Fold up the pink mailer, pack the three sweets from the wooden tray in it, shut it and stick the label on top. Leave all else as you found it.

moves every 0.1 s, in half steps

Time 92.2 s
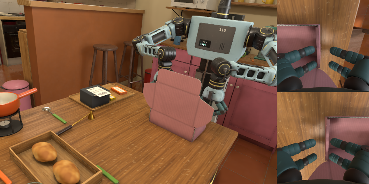C524 R540606479500600500578500437027t519479609i519522611m481521609r481479609e512557550 L590606439500600499577500437027t519521609i519477611m481479610r481521609e666554444

hold
hold
hold
hold
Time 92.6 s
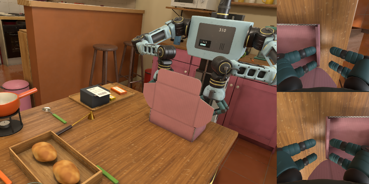C524 R540605479500600501578500437026t519479609i519521609m481521609r481479609e512556550 L590605438500600500577500437026t519521609i519479609m481479610r481521609e666553444

hold
R501500501
Rt500496506i500504506m500504506r500495506
Rt500483517i500517517m500517517r500482517
Rt500468522i500534522m500534522r500466522
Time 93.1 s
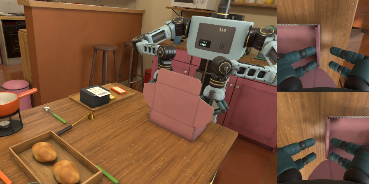C524 R540605479500600501578500437034t519474615i519525615m481525614r481475614e512556550 L590605438500600500577500437026t519521609i519479609m481479610r481521609e666553444

Rt500464517i500540517m500540517r500460517
Rt500471507i500529509m500528509r500472509
Ri500518501m500518501r500482501
Rt500493499
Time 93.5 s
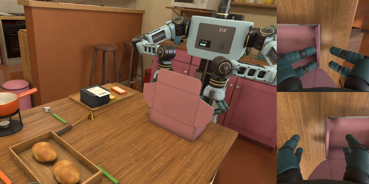C524 R540605479500600501578500437107t519438632i519561632m481561632r481439632e512556550 L590605438500600500577500437026t519521609i519479609m481479610r481521609e666553444

hold
Lr500501500
Lt500505506i500496506m500496506r500505506
Lt500517517i500483517m500483517r500518517
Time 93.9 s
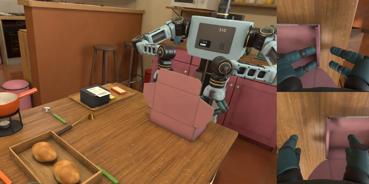C524 R540605479500600501578500437112t519434631i519566631m481566631r481434631e512556550 L590605438500600500577500437027t519522610i519478610m481478610r481521610e666553444

Lt500532521i500466521m500466521r500534521
Lt500536516i500460516m500460516r500540516
Lt500529506i500472508m500471508r500528508
Lt500516501i500482501m500482501r500518501
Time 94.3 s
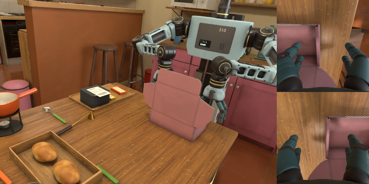C524 R540605479500600501578500437112t519434631i519566631m481566631r481434631e512556550 L590605438500600500577500437102t519559631i519441631m481441631r481559631e666553444

Lr500507500
Li500496500
R497500506 L503498500t500496500i500505500m500505500r500494500
R476500529500502500500 L526490483t500495500m500505500r500494500
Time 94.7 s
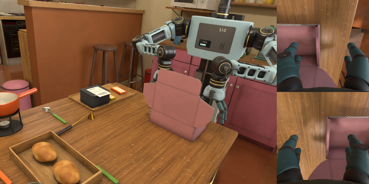C524 R539605479500600501578500437112t519434631i519566631m481566631r481434631e512556550 L590605438500600500577500437111t519564631i519436631m481436631r481563631e666553444

R449500559500504500500e470482565 L556478462i500505500m500505500
R427498583500506500500 L578470447t500496500i500505500m500504500r500495500
R419498594500508500500 L588466439t500495500i500505500m500505500r500495500
R417500597500508500500 L589466438i500505500m500505500r500495500
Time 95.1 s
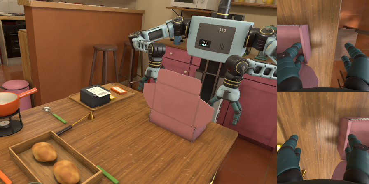C524 R528605492500600500575500434112t519434631i519566631m481566631r481434631e506553563 L602600429500600500577500437098t519558631i519443631m481442631r481557631e676550443

R417504597500506500500 L586468438t500496500i500505500m500504500r500495500
R415506596500506500500 L563476455t500496500i500504500m500504500r500495500
R415506596501506501500 L536486476t500496500i500504500m500504500r500495500
R415508596501506501500 Lt500496500i500505500m500504500r500495500
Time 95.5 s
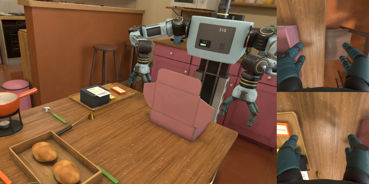C524 R513606508500600500573500432112t519434631i519566631m481566631r481434631e504546582 L612597422500600500577500437089t519553631i519447631m481447631r481551631e685547444

R415508596501506501500 Lt500496500m500504500r500495500
R415508596500506500500 Lt500496500i500505500m500504500r500495500
R415508596500506500500 Lt500496500i500505500m500504500r500495500
R415508596500506500500 Lt500496500i500505500m500504500r500495500
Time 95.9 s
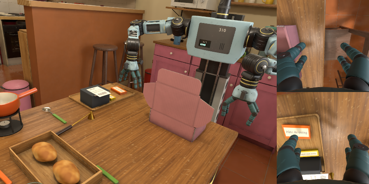C524 R501607522501600500571499430112t519434631i519566631m481566631r481434631e506537597 L612597422500600500577500437081t519549631i519452631m481450631r481547631e686547444

R415508596501506501500 Lt500496500i500505500m500504500r500495500
R422520589501506501500 Lt500496500i500505500m500505500r500495500
R431532578501506501500 Lt500496500i500505500m500505500r500495500
R454530556 Lt500495500i500505500m500505500r500495500
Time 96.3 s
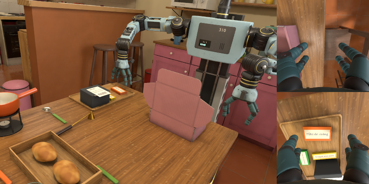C524 R486612538501600500568500427112t519434631i519566631m481566631r481434631e509530605 L612597422500600500577500437069t519544631i519458631m481456631r481541631e685547444

R476518532 Lt500495500i500505500m500505500r500495500
Lt500495500i500505500m500505500r500495500
Lt500495500i500505500m500505500r500495500
Lt500495500i500505500m500505500r500495500
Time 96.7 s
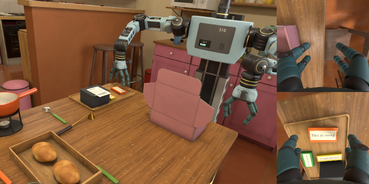C524 R484613540500600500568500427112t519434631i519566631m481566631r481434631e509529606 L612597422500600500577500437058t519538631i519463631m481461631r481535631e685547444

Lt500495500i500505500m500505500r500495500
Lt500495500i500505500m500505500r500495500
Lt500495500i500505500m500505500r500495500
R504498498 L503498500t500495500i500505500m500505500r500495500
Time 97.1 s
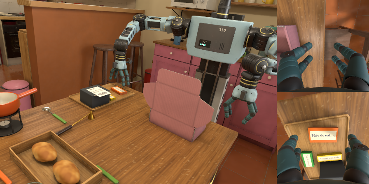C524 R484613540500600500568500427112t519434631i519566631m481566631r481434631e509529606 L612597422500600500577500437047t519532631i519468631m481466631r481530631e685547444

Lt500495500i500505500m500505500r500495500
Lt500495500i500505500m500505500r500495500
Lt500495500i500505500m500505500r500495500
Lt500494500i500505500m500505500r500495500
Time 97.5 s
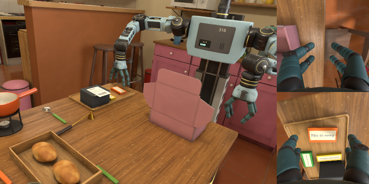C524 R484613540500600500568500427112t519434631i519566631m481566631r481434631e509529606 L612596422500600500577500437036t519526631i519474631m481471631r481525631e685547444

Lt500494500i500505500m500505500r500495500
Lt500494500i500506500m500506500r500495500
Lt500494500i500506500m500506500r500495500
Lt500494500i500505500m500506500r500495500
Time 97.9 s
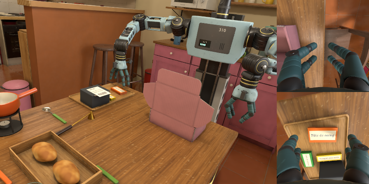C524 R484613540500600500568500427112t519434631i519566631m481566631r481434631e509529606 L612596422500600500577500437023t519519631i519480631m481478631r481519631e685547444

Lt500494500i500506500m500506500r500495500
Lt500494500i500505500m500506500r500495500
Lt500494500i500506500m500506500r500495500
Lt500494500i500506500m500506500r500495500
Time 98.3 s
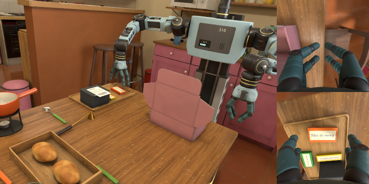C524 R484613540500600500568500427112t519434631i519566631m481566631r481434631e509529606 L612596422500600500577500437011t519513631i519485631m481483631r481515631e685547444

Lt500494500i500506500m500506500r500495500
Lt500494500i500506500m500506500r500495500
R503500500m500499500r500501500 Lt500495500i500506500m500506500r500495500
R503526500t500501500i500499500 Li500506500m500506500r500495500
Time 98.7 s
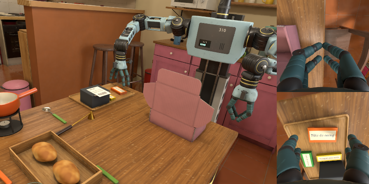C524 R484613540500600500568500427112t519434631i519566631m481566631r481434631e509529606 L612596422500600500577500437000t519506632i519492632m481491631r481509631e685547444

R503560500 Lm500506500r500495500
R501582501 Lt500495498i500507497m500506498r500495498
R500584500 Lt500495498r500495498
R501560501 Lt500496498i500505497m500503498r500496498
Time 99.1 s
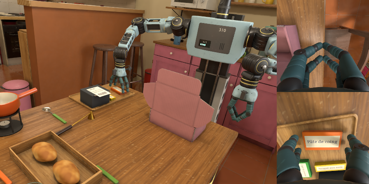C524 R484624540501600500568500427112t519435631i519565631m481565631r481435631e508534603 L612596422500600500577500437000t519505632i519493632m481494631r481506631e685547444

R503532503 Lt500496498i500506497m500504498r500496498
Lr500495498
Rt500503500i500497500m500496500r500504500 Lt500496498i500507497m500505498
Rt500511500i500489500m500488500r500512500
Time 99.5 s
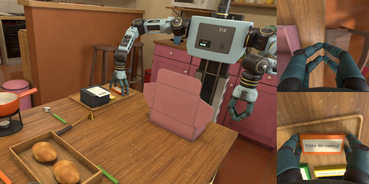C524 R484629540500600500568500427112t519436631i519564632m481565631r481435631e508536602 L612596422500600500577500437000t519505631i519493631m481493631r481506631e685547444

Rt500511500m500488500r500512500
Rt500503500i500499500m500498500r500502500 Lt500497498i500506497
Rt500502501i500495502m500494502r500506502
Rt500505502i500489503m500488503r500511503
Rt500508502i500486503m500486503r500514503
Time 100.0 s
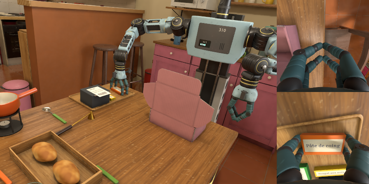C524 R484629540500600500568500427099t519443632i519558632m481557632r481443632e508536602 L612596422500600500577500437000t519505631i519493631m481493631r481506631e685547444

Ri500488502 Li500505498r500496498
Lt500497499m500504498
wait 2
R500480500
R500456500 Lt500497498
R501418499 Li500504498
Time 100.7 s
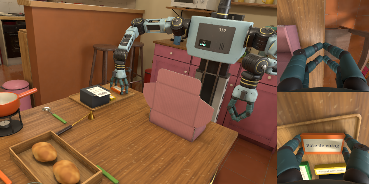C524 R484626540500600500568500427095t519445632i519556633m481555632r481445632e508535603 L612596422500600500577500437000t519505631i519493631m481493631r481506631e685547444

R508392497 Lt500498499
R527390476 Lt500498499
R547406454500498500500
R569438427500496500500
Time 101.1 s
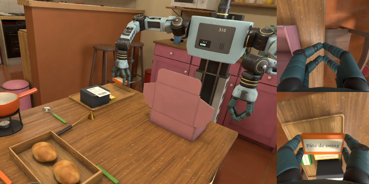C524 R486611538500600500568500427095t519445632i519556633m481555632r481445632e509529606 L612596422500600500577500437000t519506631i519493631m481493631r481506631e685547444

R581466411
R588484404500496500500e477554436 Lr500497498
R592490402499494499500e478556423
R593492401
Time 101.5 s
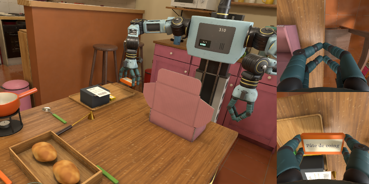C524 R499605523500600500569501428095t519445632i519556633m481555632r481445632e506537597 L612596422500600500577500437000t519506631i519493631m481493631r481506631e685546444

R595492402499494499500 Lm500503498
R595492402
R592494402500494500500 Lt500498499
R592494402
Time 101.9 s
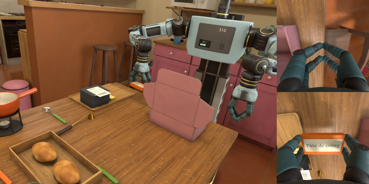C524 R516604505500600500572500431095t519445632i519556633m481555632r481445632e504547580 L612596422500600500577500437000t519506631i519493631m481493630r481506630e685547444

R592496402499494501500
R595496402 Li500503498
R595496402497494500500
R593498404
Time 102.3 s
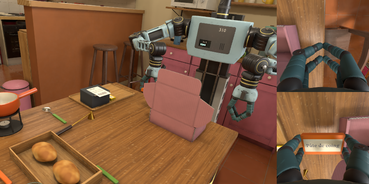C524 R530604490499600501574501432095t519445632i519556633m481555632r481445632e508554560 L612596422500600500577500437000t519506631i519493631m481493630r481506630e686547444

R592498402499494499500
R592498402e553506386
R592498402499494499500
R590500404
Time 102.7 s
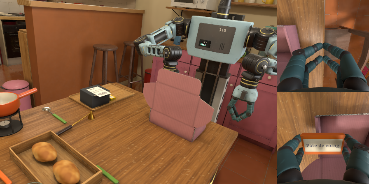C524 R547604471500600501576500435095t519445632i519556633m481555632r481445632e516556541 L612596422500600500577500437000t519506631i519493630m481493630r481506630e686546444

R589510408497496500500
R574540422497496500500
R557574441
R534604466497498500500
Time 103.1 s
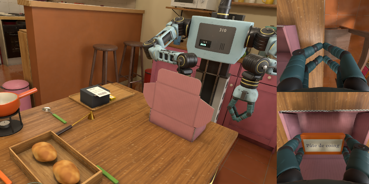C524 R560609457500600501577501436095t519445632i519556633m481555632r481445632e529557527 L612597422500600500577500437000t519506631i519493630m481493630r481506630e686546444

R515616487
R501602499
R497576503
R496544504
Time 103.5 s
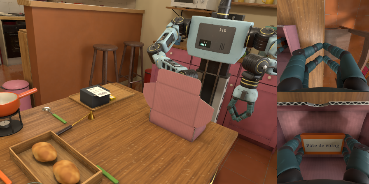C524 R563626455500600501578500437095t519445632i519556633m481555632r481445632e535563526 L612596422500600500577500437000t519506631i519493630m481493630r481506630e686546444

R499520504
R499506504
hold
hold
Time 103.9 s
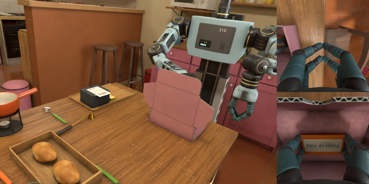C524 R562629455500600500578500437095t519445632i519556633m481555632r481445632e535564526 L612597422500600500577500437000t519506631i519493630m481493630r481506630e686546444

L500498503
hold
hold
R499498504
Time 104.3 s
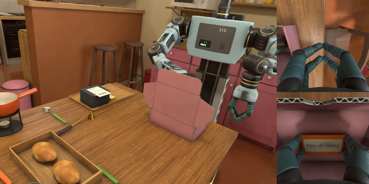C524 R562629455500600500578500437095t519445632i519556633m481555632r481445632e535564526 L612596422500600500577500437000t519506631i519493630m481493630r481506630e686546444

R496498504
hold
hold
R500498503
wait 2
Rt500503501i500495501m500495501r500506501
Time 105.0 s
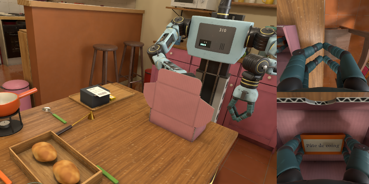C524 R562629455500600500578500437096t519444632i519556633m481556632r481444632e535564527 L612596422500600500577500437000t519506631i519493630m481493630r481506630e686546444

Rt501500500i500501500m500501500r500499500
Rt500498500i500502500m500502500r500498500
hold
R500476503
R500436503
R496398507500502500500
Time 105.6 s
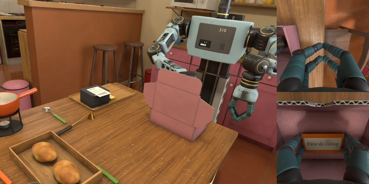C524 R562626455500600500578500437099t519442632i519558633m481558632r481442632e534563526 L612597422500600500577500437000t519506631i519493630m481493630r481506630e686546444

R489376515500504500500t500499500m500501500r500499500e463456499
R472386534500514500500t500497499i500502499m500503499r500497499
R448414560500528500500t500496499i500503499m500504499r500496499
R426444584501540499500i500504499
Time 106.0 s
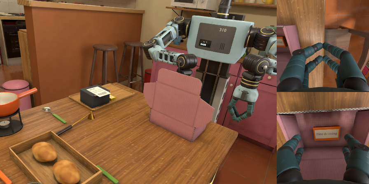C524 R558607459500600499573499432103t519440632i519559632m481559632r481441632e526557530 L613597422500600500577500437000t519506631i519493630m481493630r481506630e686546444

R414466600503546500500i500503499
R409478606503550500500
R410484607503550500500
R410484607503550500500
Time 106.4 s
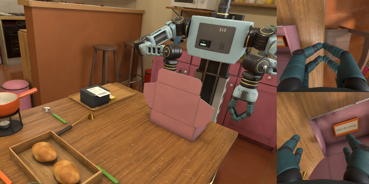C524 R544602476500600499552499414107t519439631i519562631m481561631r481439631e514558546 L612596422500600500577500437000t519506631i519493630m481493630r481506630e686546444

R410484607503550500500m500501500
R407484605501550501500
R404484602501550501500
R397486595501550501500
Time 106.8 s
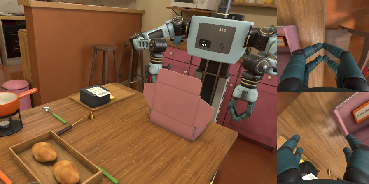C524 R528600493500600499526499403107t519439631i519562631m481562631r481439631e507555566 L612596422500600500577500437000t519506631i519493630m481493630r481506630e686546444

R389488586503550500500
R380488578503550500500
R376490568500548500500
R373490562500548500500
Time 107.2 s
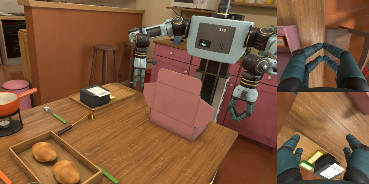C524 R509598506500600500497500400107t519439631i519562631m481562631r481439631e505548582 L612596422500600500577500437000t519506631i519493630m481493630r481506630e686546444

R370490560501546501500
R370488560501546501500
R372490560501546501500
R371488558500546503500e500474521
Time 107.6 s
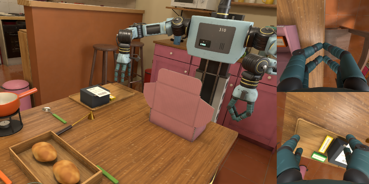C524 R487596515501600500471500404107t519439631i519562631m481562631r481439631e505542590 L612596422500600500577500437000t519506631i519493630m481493630r481506630e686546444

R372490560500546503500
R371490558500546503500
R371490558501546501500
R379506555501544501500
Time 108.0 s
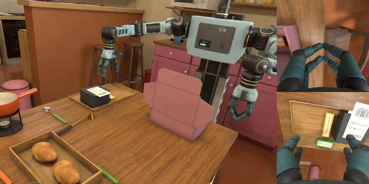C524 R465595525501600500446500416107t519439631i519562631m481562631r481439631e504540591 L612596422500600500577500437000t519506631i519493630m481493630r481506630e686546444

R391532552501540501500
R418568539500530503500
R452602523500518503500
R479602511
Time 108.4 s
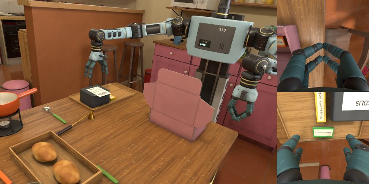C524 R449604532501600499431500428107t519439631i519562631m481562631r481439631e504543585 L612596422500600500577500437000t519506631i519493630m481493630r481506630e686546444

R497570503
hold
hold
hold
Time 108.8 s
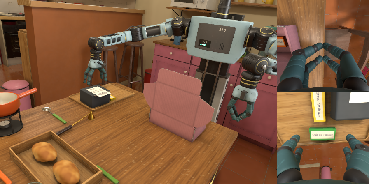C524 R448613532500600500430500428107t519439631i519562631m481562631r481439631e504546584 L612596422500600500577500437000t519506631i519493630m481493630r481506630e686546444

hold
hold
hold
R504498498
hold
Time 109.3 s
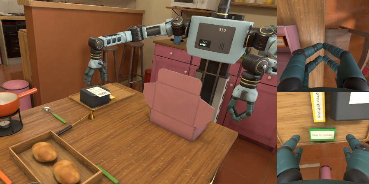C524 R448613532500600500430500428107t519439631i519562631m481562631r481439631e504546584 L612596422500600500577500437000t519506631i519493630m481493630r481506630e686546444

R504498498
hold
hold
hold
R504532501t500502500i500497501m500497501r500503501
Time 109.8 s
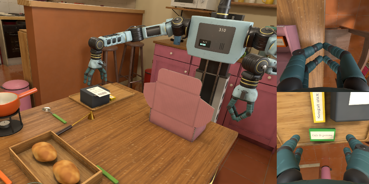C524 R449613532500600500430500428107t519439631i519562631m481562631r481439631e504547584 L612596422500600500577500437000t519506631i519493630m481493630r481506630e686546444

R506566500t500505501i500491502m500491502r500509502
R506586500t500501501i500498501m500498501r500502501
R503582500t500504501i500493501m500493501r500507501
R501556501t500498499i500503498m500503498r500496498
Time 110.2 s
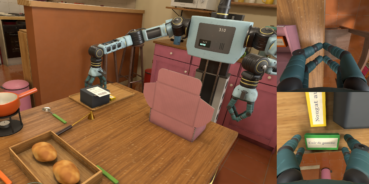C524 R449625531500600500430500428100t519441632i519557633m481558633r481443633e505551580 L612596422500600500577500437000t519506631i519493630m481493630r481506630e686546444

hold
hold
Rt500504499i500496499m500496499r500504499
R503498500t500512500i500489500m500488500r500512500
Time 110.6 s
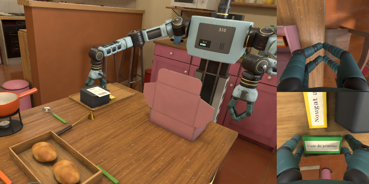C524 R449629531500600500430500428099t519442631i519557631m481558631r481442631e506553579 L612596422500600500577500437000t519506631i519493630m481493630r481506630e686546444

Ri500489500
Rt500504501i500493501m500493501r500506501
Rt500506501i500488501m500489501r500511501
Rt500509501i500484501m500485501r500515501
Ri500485501
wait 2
R503478503
